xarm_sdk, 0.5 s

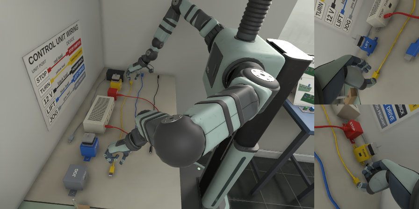R 476 -376 52, 7 -17 -98, 98 20 3, 25, tips 13 21 104, 20 58 105, 5 58 105, -8 33 56. L 444 230 49, 7 19 -98, -99 12 -5, 25, tips 12 -21 104, 20 -58 105, 6 -58 105, -8 -33 55. Base. Camera 339 646 660, -3 -79 -61, -99 -5 11
right.set_servo_cartesian([476.5, -376.4, 51.6, 178.2, 10.6, 101.3])
right.set_gripper_position(262)
right.move_thumb(12.8, 20.6, 104.2)
right.move_index(19.6, 58.1, 105.2)
right.move_middle(4.9, 58.0, 104.9)
right.move_ring(-8.1, 33.5, 55.6)
left.set_servo_cartesian([443.7, 230.5, 48.7, -177.1, 11.3, -96.4])
left.set_gripper_position(262)
left.move_thumb(12.3, -20.6, 104.2)
left.move_index(19.6, -58.2, 105.3)
left.move_middle(5.5, -58.0, 104.9)
left.move_ring(-8.3, -33.5, 55.1)
base.move(0.0, 0.0, 0.0)

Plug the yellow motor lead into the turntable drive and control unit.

right.set_servo_cartesian([486.3, -383.6, 13.4, 178.4, 10.6, 108.5])
right.set_gripper_position(261)
right.move_thumb(12.3, 20.1, 104.4)
right.move_index(19.6, 58.6, 104.7)
right.move_middle(4.9, 58.1, 104.9)
right.move_ring(-8.1, 33.5, 55.7)
left.set_servo_cartesian([459.7, 235.6, 12.0, -177.4, 11.8, -95.9])
left.set_gripper_position(261)
left.move_thumb(11.9, -20.1, 104.4)
left.move_index(19.8, -58.8, 105.2)
left.move_middle(5.5, -57.9, 104.9)
left.move_ring(-8.3, -33.3, 55.5)
base.move(0.1, 0.0, 0.0)
